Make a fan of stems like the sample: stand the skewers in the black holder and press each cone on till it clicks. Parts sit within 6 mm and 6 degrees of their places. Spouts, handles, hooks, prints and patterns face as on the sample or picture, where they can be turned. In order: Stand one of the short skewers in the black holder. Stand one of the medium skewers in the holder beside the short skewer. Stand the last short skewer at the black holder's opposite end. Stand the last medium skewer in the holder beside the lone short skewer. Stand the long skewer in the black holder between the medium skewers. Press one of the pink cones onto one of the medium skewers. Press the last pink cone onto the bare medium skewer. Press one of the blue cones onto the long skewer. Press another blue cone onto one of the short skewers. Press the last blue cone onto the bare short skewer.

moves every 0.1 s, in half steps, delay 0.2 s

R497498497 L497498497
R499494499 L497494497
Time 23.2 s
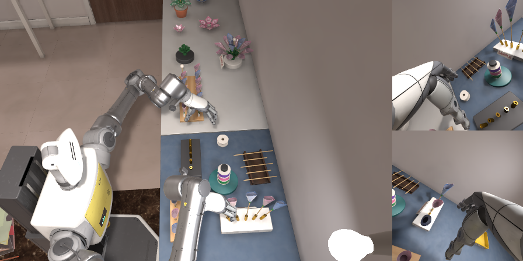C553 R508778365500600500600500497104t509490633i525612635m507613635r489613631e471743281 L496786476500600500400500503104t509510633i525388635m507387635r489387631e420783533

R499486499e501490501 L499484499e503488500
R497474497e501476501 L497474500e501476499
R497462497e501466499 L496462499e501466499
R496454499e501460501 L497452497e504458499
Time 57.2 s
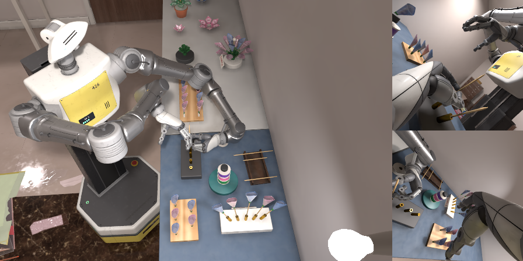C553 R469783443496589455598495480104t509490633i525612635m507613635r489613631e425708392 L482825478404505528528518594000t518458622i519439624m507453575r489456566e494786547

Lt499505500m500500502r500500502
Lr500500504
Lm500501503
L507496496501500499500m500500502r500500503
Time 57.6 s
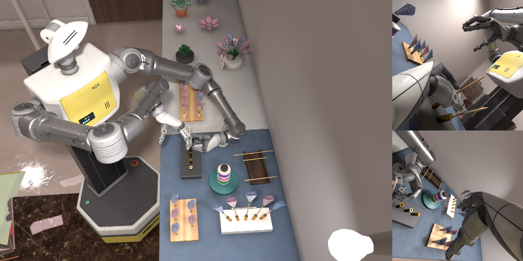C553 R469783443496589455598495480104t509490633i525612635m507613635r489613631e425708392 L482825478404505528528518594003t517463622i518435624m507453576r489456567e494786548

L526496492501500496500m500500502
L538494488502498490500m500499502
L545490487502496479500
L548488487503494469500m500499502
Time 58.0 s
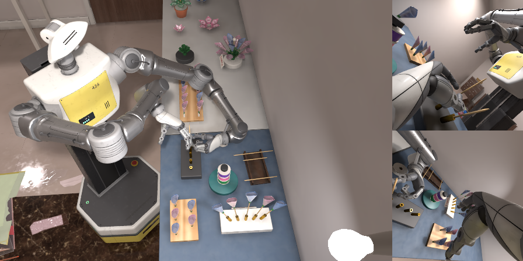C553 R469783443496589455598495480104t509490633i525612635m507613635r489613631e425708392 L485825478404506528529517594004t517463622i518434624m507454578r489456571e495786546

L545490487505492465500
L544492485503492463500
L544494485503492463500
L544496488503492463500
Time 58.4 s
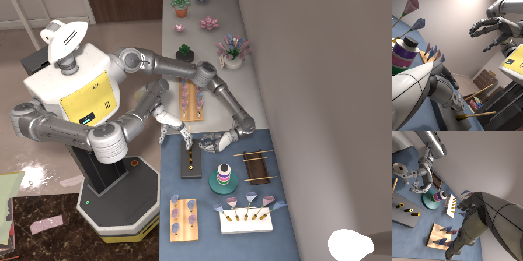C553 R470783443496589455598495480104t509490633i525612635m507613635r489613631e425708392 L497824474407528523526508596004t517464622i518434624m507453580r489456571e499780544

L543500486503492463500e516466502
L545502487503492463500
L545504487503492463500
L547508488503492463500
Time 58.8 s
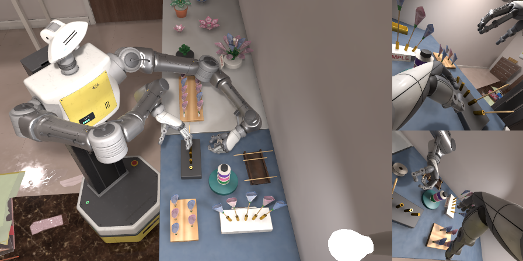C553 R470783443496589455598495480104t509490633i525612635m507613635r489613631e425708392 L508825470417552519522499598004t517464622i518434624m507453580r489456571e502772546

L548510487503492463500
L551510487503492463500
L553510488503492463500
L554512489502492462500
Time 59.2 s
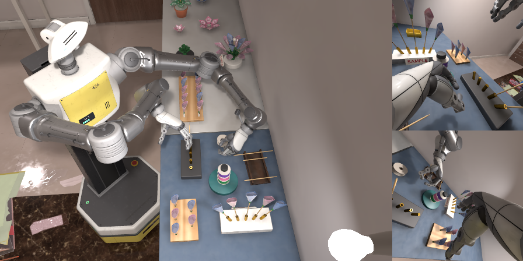C553 R469783443496589455598495480104t509490633i525612635m507613635r489613631e425708392 L518828467430570516515492599004t517464622i518434624m507453580r489456571e504767546

L555512488501492463500
L557512490501492463500
L560512492502492462500
L560508492502490462500e506490497
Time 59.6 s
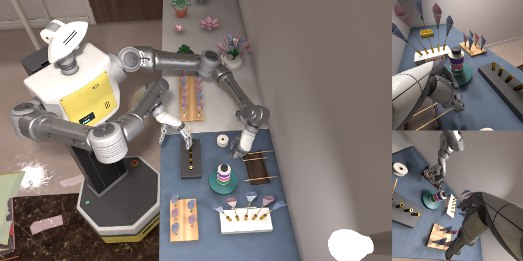C553 R469783443496589455598495480104t509490633i525612635m507613635r489613631e425708392 L532832464451586514507488599004t517464622i518434624m507453580r489456571e505765546

L559506495502490465500e504488499
L559502498502490465500
L558498497501492463500
L548496498500492469500
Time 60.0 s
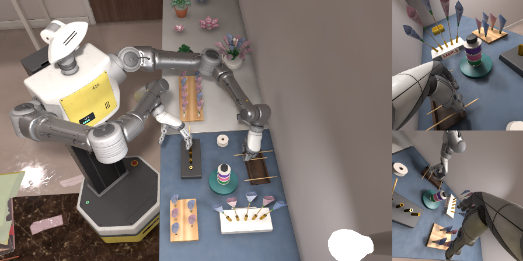C553 R469783443496589455598495480104t509490633i525612635m507613635r489613631e425708392 L549835462478597512495486599004t517464622i518434624m507453580r489456571e506762546

L534496500502494476500
L520498500502496484500
hold
hold
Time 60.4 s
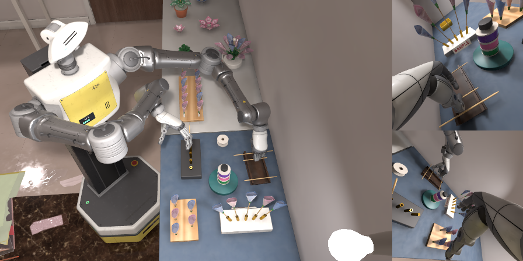C553 R469783443496589455598495480104t509490633i525612635m507613635r489613631e425708392 L559834462496599512488487598004t517464622i518434624m507453580r489456571e506761547

hold
hold
L497512500
L496530501
L496542501499500499500
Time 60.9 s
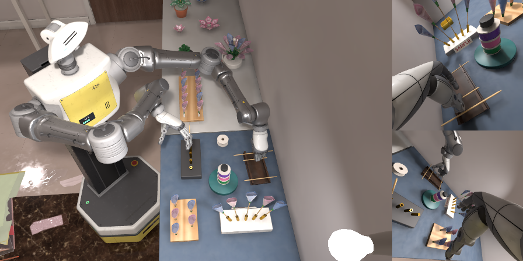C553 R469783443496589455598495480104t509490633i525612635m507613635r489613631e425708392 L561835462498599512486487598004t517464622i518434624m507453580r489456571e506761547

L497544500
L497536500
L496524499
L496510499
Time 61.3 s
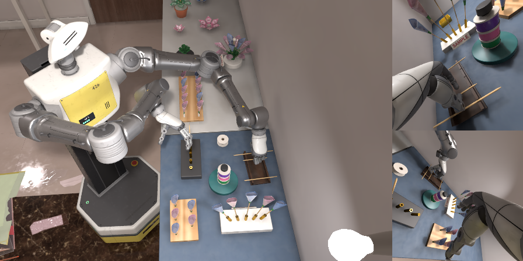C553 R470783443496589455598495480104t509490633i525612635m507613635r489613631e425708392 L561843462499599512486488598004t517464622i518434624m507453580r489456571e505766545

hold
hold
Lt500498500i500503500
Lt501495500i501506500
hold
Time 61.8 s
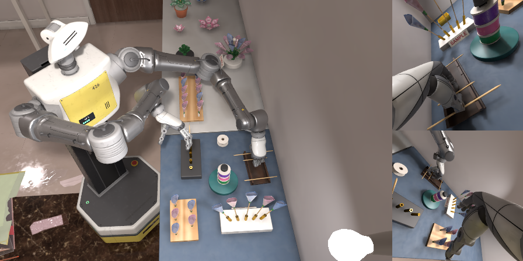C553 R469783443496589455598495480104t509490633i525612635m507613635r489613631e425708392 L560847462499599512486488598004t517464622i518434624m507453580r489456571e504768544

Lt501495500i501506499
Lt501495500i501506499
Lt501495500i501505499
Lt500498499i500502499m500500499
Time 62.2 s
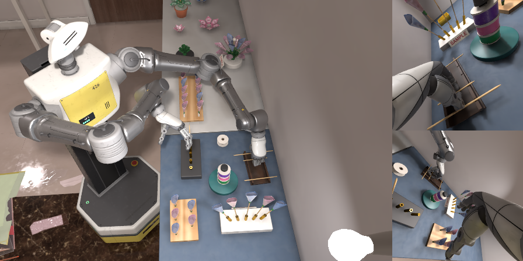C553 R470783443496589455598495480104t509490633i525612635m507613635r489613631e425708392 L560847462499599512486488598000t518459622i519439624m507453580r489456571e504768544

Lt500498498i500502498m500500497r500500497
L497494500
L497478500t500496499i500504499m500500497r500500497
L497464500m500500497r500499497
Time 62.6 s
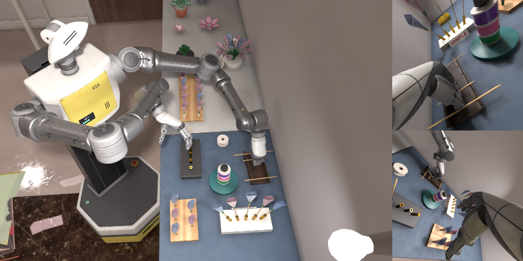C553 R469783443496589455598495480104t509490633i525612635m507613635r489613631e425708392 L560847462499599512486488598000t518458623i519441624m507453580r489456571e505768544

L497472500
L497488500
L497496500
hold
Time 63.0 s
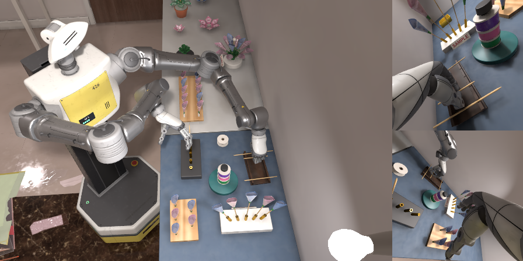C553 R469783443496589455598495480104t509490633i525612635m507613635r489613631e425708392 L560842462499599512486488598000t518457623i519441625m507453575r489455566e505766546

L494494500499500501500
L487484501498498507500
L477470500498496513500
L460456497497492520500
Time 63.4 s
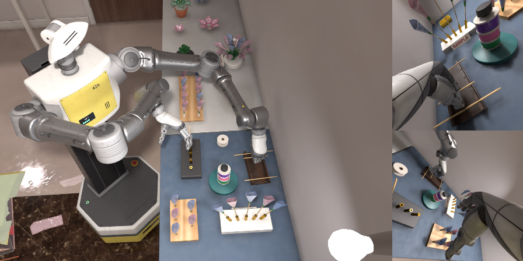C553 R470783443495589455598495480104t509490633i525612635m507613635r489613631e425708392 L560841462498599511486489598000t518457623i519441625m507453575r489455566e505766546

L442446495497488528500
L429444493497486534500
L420446492495484535500
L414450489494484537500e495476527
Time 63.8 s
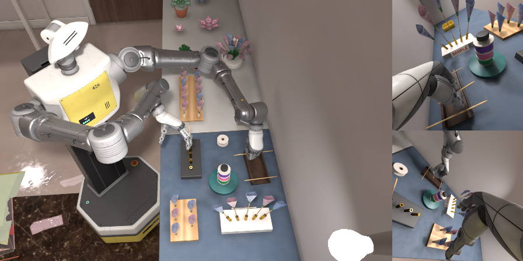C553 R469783443495589455598495480104t509490633i525612635m507613635r489613631e425708392 L550832461480598508481488597000t518457623i519441625m507453575r489455566e505762550

L410454487494486537500
L405458483495486535500
L401464482495484535500
L401468479495484535500
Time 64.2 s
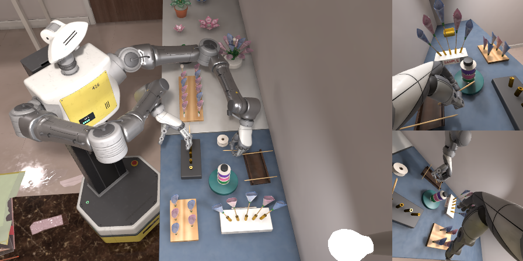C553 R469783443495589455598495480104t509490633i525612635m507613635r489613631e425708392 L530821459455589501474485595000t518457623i519441625m507453575r489455566e504756556

L401472476494484537500
L401476473494484537500
L406480472495484535500
L411486469495484535500
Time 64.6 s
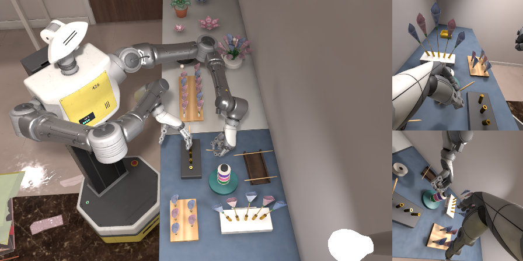C553 R469783443495589455598495480104t509490633i525612635m507613635r489613631e425708392 L508814454434575492467481592000t518457623i519441625m507453575r489455566e502755562

L420490466494482537500
L433496465494482534500e494528494
L445498464494482534500e494532491
L460502464494482534500e493540487
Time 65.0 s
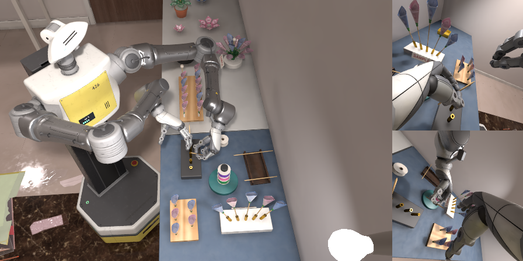C553 R469783443496589455598495480104t509490633i525612635m507613635r489613631e425708392 L491811448420557482462475589000t518457623i519441625m507453575r489455566e500759564

L475508469492482532500
L492516474493482530500
L503524483495484527500
L507530496497488520500t500497499i501504498m500500499r500500499
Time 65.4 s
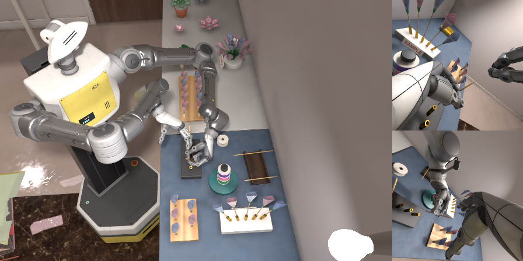C553 R469783443496589455598495480104t509490633i525612635m507613635r489613631e425708392 L482811439411531467457467584000t518457623i519441625m507453575r489455566e498766562

L504532504497494514500
L501520504
L499504501500498500500
hold
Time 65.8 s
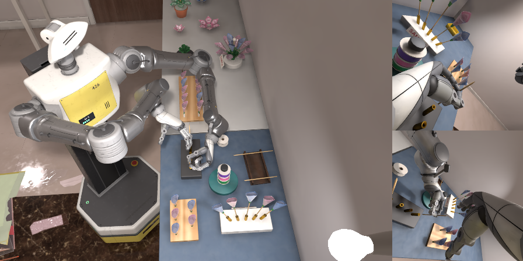C553 R470783443496589455598495480104t509490633i525612635m507613635r489613631e425708392 L483817438410517460456463582000t518457623i519441624m507453574r489455565e494776561

hold
L499508504499500501500
L498518507
L497518508499500501500
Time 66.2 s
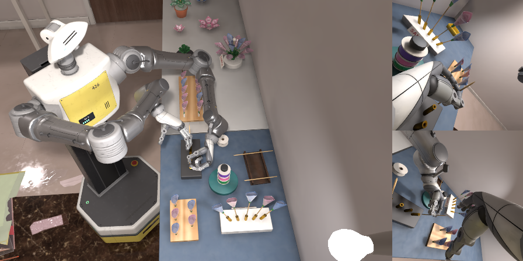C553 R469783443496589455598495480104t509490633i525612635m507613635r489613631e425708392 L483818438410518459455463582000t518457623i519441624m507453574r489455565e494776561

L497516508
L497520508
L496526510
L497528511
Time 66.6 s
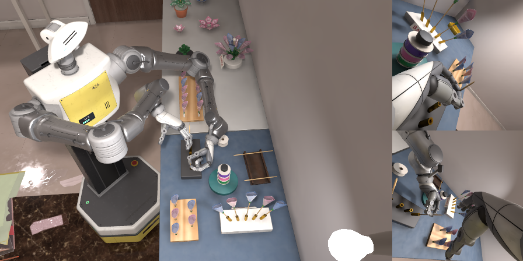C553 R470783443496589455598495480104t509490633i525612635m507613635r489613631e425708392 L483823440410516459456463582000t518457623i519441624m507453574r489455565e492780562

L497526511
L496514507
hold
L497498500
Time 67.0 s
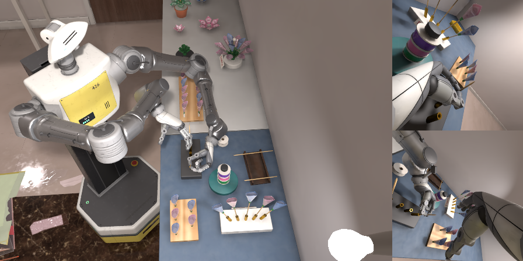C553 R470783443496589455598495480104t509490633i525612635m507613635r489613631e425708392 L483829442410516459456463582000t518457623i519441624m507453574r489455565e489783563

hold
Lt500498499i501503498
Lt500499500i500501500
Lt500501500i500499500
hold
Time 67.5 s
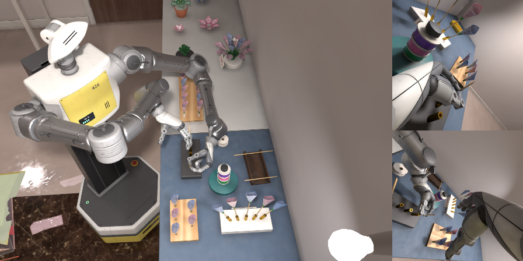C553 R469783443496589455598495480104t509490633i525612635m507613635r489613631e425708392 L483829442410516459456464582000t518458623i520441624m507453574r489455565e489784563

Lt500501500i500499500
Lt500501500i500499500
Lt499503500i499497500
Lt499506499i499494499m500500502r500501502
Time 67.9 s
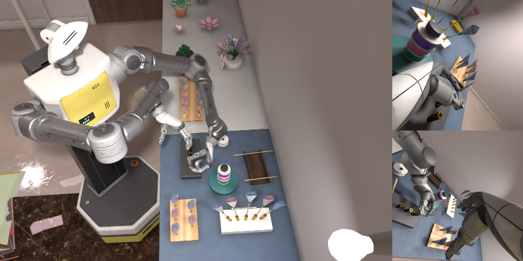C553 R469783443496589455598495480104t509490633i525612635m507613635r489613631e425708392 L483829442410516459456464582000t518459623i520440625m507453574r489455565e489784563

Lt499505499i499495499m500501503r500501504
Lt500503500m500501504r500501505
L500498500m500501503
L510496507m500500502r500500502
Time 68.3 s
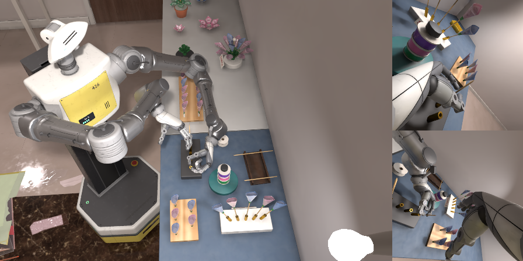C553 R469783443496589455598495480104t509490633i525612635m507613635r489613631e425708392 L483829442410516459456464582004t517464622i519435624m507453576r489456568e489784563

L520494517500500497500m500499502r500500501
L522494534502502490500
L522496548502504482500i500501500e502470525
L529496556502506473500r500500501e504464530
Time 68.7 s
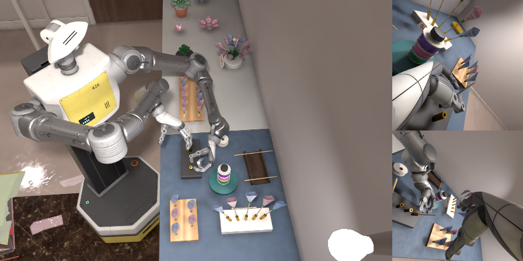C553 R470783443496589455598495480104t509490633i525612635m507613635r489613631e425708392 L487828445411518459455464582005t517464623i518434624m507453579r489456571e489783564

L540498556502508467500e505464526
L546502547503510466500e507468516
L550504535505510465500
L555506522505512465500
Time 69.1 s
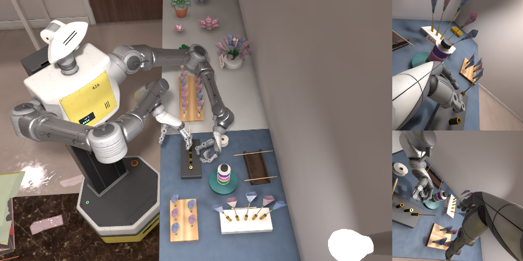C553 R469783443496589455598495480104t509490633i525612635m507613635r489613631e425708392 L495829457415537464453473584005t517464623i519435624m507453580r489457571e489775570

L558506511505512465500
L562504498505510465500
L565506492506510466500
L567504483506512466500
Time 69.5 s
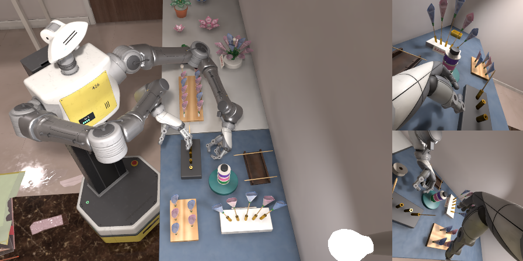C553 R470783443496589455598495480104t509490633i525612635m507613635r489613631e425708392 L509832461425560472454483587005t517464623i519435624m507453580r489456572e492770570

L568504476506512463500
L571504470506512463500
L570504466506514466500
L571502461506514466500
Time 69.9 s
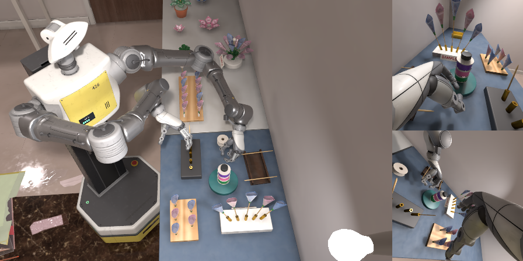C553 R470783443496589455598495480104t509490633i525612635m507613635r489613631e425708392 L525834457441579481459491591005t517464623i519435624m507453580r489456572e497770562

L571500459506514463500
L570498457506514463500e525498431
L570496454505514465500e524496427
L567494454506514466500
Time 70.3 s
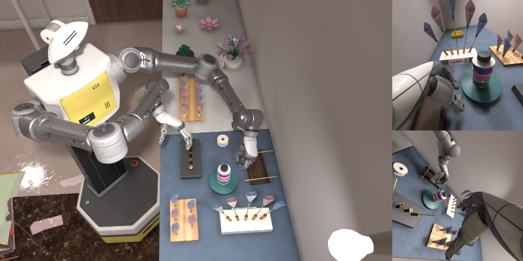C553 R470783443496589455598495480104t509490633i525612635m507613635r489613631e425708392 L542836449461592490468497595005t517464623i519435624m507453580r489456572e502772548

L563494456506514466500
L559492463506516466500
L553490468505516468500
L537492478503512475500
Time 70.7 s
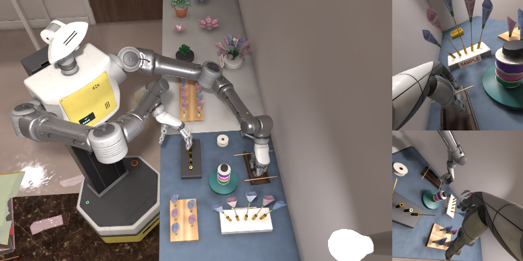C553 R470783443496589455598495480104t509490633i525612635m507613635r489613631e425708392 L558835439484599497478499598005t517464623i519435624m507453580r489456572e506770533

L520496486502508484500
L507498496500504492500
hold
L497498500
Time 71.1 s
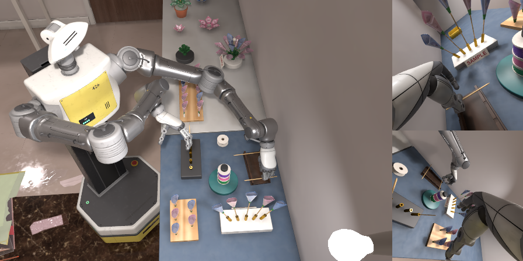C553 R469783443496589455598495480104t509490633i525612635m507613635r489613631e425708392 L567835435499600500487500599005t517464623i519435624m507453580r489456572e507769524

hold
L496500499
L494512500
L496528501
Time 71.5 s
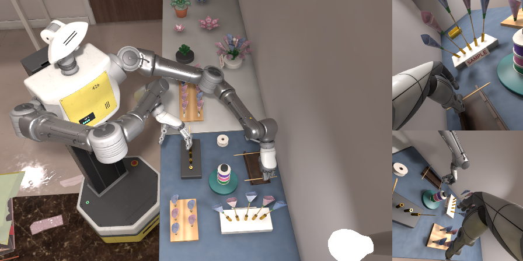C553 R469783443496589455598495480104t509490633i525612635m507613635r489613631e425708392 L567835435500600500487500599005t517464623i519435624m507453580r489456572e507770524

L497540500
L497542500
L494536500501500499500
L496524501
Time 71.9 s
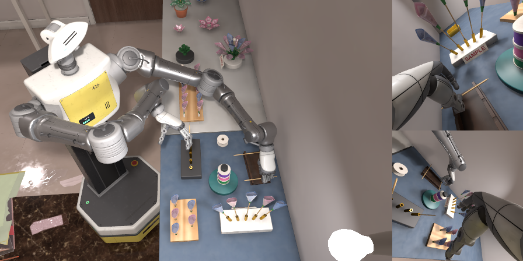C553 R469783443496589455598495480104t509490633i525612635m507613635r489613631e425708392 L567842435500600499487500599005t517464623i519435624m507453580r489456572e506772522

L496510501
L497500500
hold
hold
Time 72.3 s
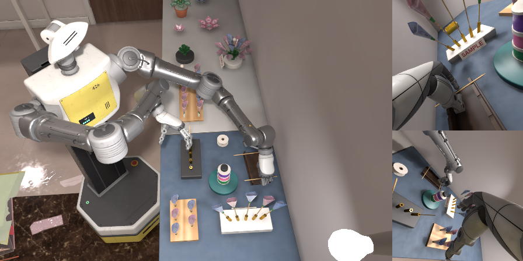C553 R469783443496589455598495480104t509490633i525612635m507613635r489613631e425708392 L567847435500600500487500599005t517464623i519435624m507453580r489456572e505775520

Lt500498500i500502500
Lt501494500i501505500
hold
Lt501494500i501505500
Lt500497500i500505500
Lt500500499i500505500
